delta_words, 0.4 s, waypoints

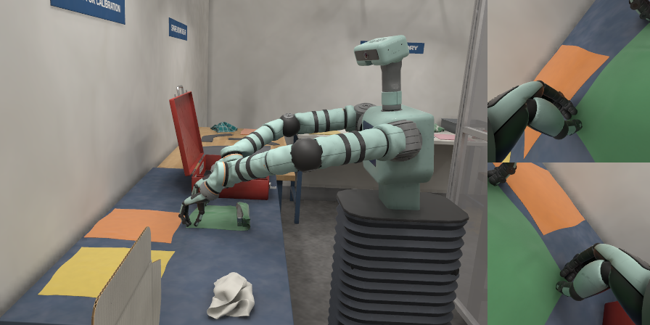R -133 516 1530, -4 100 -1, -99 -4 -11, 8, tips 13 30 104, 18 50 105, 4 51 105. L -146 515 1330, -4 100 1, 98 4 -18, 10, tips 13 -29 104, 17 -50 105, 3 -52 105. Base. Camera 528, 1 23 97, 100 -4 0

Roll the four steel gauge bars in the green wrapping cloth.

R right 3 down 2 away 1 close 8t501509498i500494498m500496498 L right 3 down 1 close 5t500496499i500504499m500503500 B500500500
